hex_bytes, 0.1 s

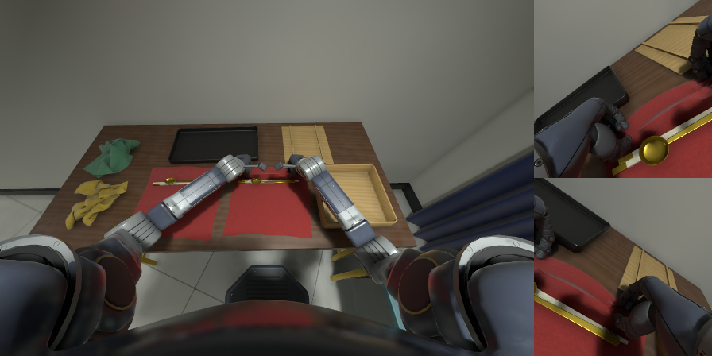R 109 661 453, -10 99 4, 0 -4 100, 13, tips 16 36 123, 21 63 124, 4 65 124, -12 62 121, -27 63 109. L -83 661 452, 10 99 4, -1 4 -100, 13, tips 16 -36 122, 21 -62 124, 4 -65 124, -12 -61 122, -28 -63 110. Base. Head 0 57. Camera 675, 0 84 54, 100 0 0

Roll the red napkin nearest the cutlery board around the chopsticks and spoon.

8008008007F47FD7FEDAF8008008008008008008017F18058007F080080080080080080080080C7FD7F6DD380080080080080080080180C802800800800800800800800800800800800
